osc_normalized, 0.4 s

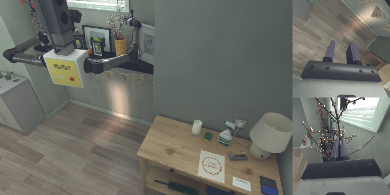R 684 -274 894, 48 86 18, 83 -51 23, 4. L 335 446 632, 36 12 -92, 31 -95 0, 34. Base. Camera -1144 -954 1380, 76 19 -62, 24 -97 0

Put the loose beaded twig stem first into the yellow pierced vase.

[0.047, 0.000, -0.351, 0.035, 0.008, 0.013, 1.00, 0.000, 0.000, 0.000, 0.000, 0.000, 0.000, 0.27, 0.000, 0.000, 0.000]
